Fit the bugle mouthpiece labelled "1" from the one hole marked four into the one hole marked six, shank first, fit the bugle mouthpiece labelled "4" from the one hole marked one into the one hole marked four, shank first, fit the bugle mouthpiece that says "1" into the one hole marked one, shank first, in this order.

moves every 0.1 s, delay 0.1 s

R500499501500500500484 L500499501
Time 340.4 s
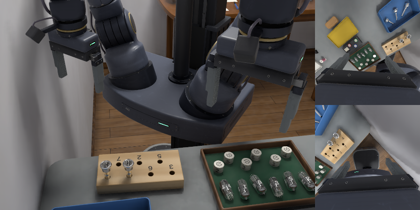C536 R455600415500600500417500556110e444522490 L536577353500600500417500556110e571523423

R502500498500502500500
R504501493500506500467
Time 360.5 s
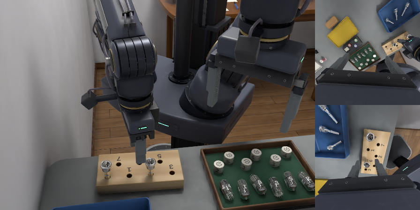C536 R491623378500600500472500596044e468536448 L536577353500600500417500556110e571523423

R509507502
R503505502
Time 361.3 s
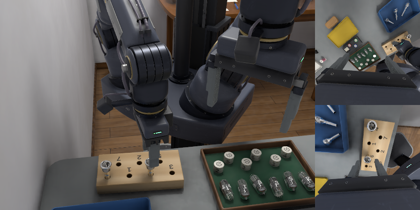C536 R497626379500600500472500596044e471537447 L536577353500600500417500556110e571523423

R499509501
R499515501
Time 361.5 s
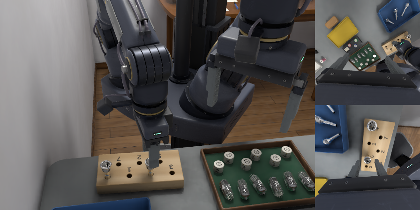C536 R496628379500600500472500596044e471537447 L536577353500600500417500556110e571523423

R499518501
R499515501
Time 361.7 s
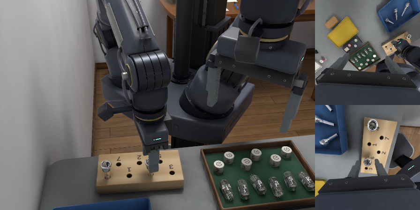C536 R496631379500600500472500596044e471538445 L536577353500600500417500556110e571523423

R500509501
R500504501
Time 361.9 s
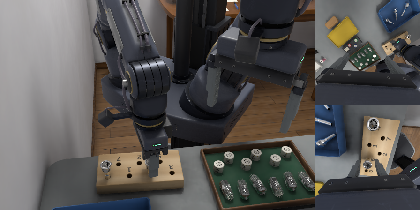C536 R496635379500600500472500596044e472539444 L536577353500600500417500556110e571523423

hold
hold
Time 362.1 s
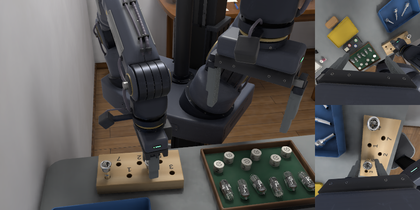C536 R496635379500600500472500596044e472540444 L536577353500600500417500556110e571523423

R500499501500500500468
hold
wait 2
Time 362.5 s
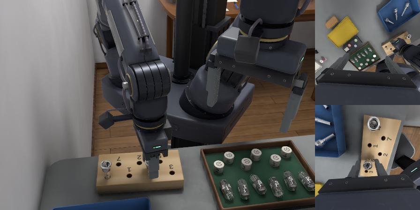C536 R496635379500600500472500596044e472540444 L536577353500600500417500556110e571523423

hold
hold
